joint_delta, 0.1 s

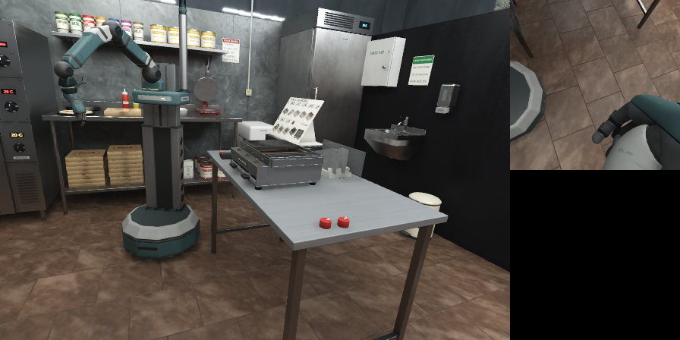R joints 20 49 85 56 -71, 521 -195 1009, -49 -43 -76, 40 66 -64, 38, tips 15 10 125, 15 83 126, 6 43 74. Torso joints 774. Base. Camera 1880 739 1205, -96 -2 -29, -4 100 6

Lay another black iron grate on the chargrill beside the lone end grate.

R500500500499500501t500500500i500500500m500500500 B444500501
